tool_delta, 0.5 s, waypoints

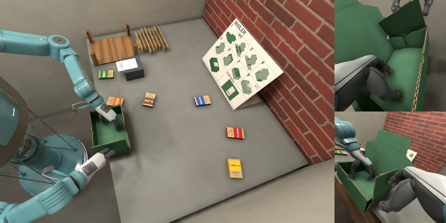R -234 726 194, -4 90 44, 78 -25 58, 55, tips 16 11 124, 21 81 125, 4 82 125. L -246 819 381, -4 99 -17, -92 3 39, 56, tips 15 -11 124, 21 -82 125, 4 -83 125. Base. Camera 1617, 4 87 50, 100 -5 0

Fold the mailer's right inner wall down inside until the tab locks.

R509500504504501478501t500500500i500502500m500500500 L498504512496501500501t500499501i500500500m500496503 B500500500
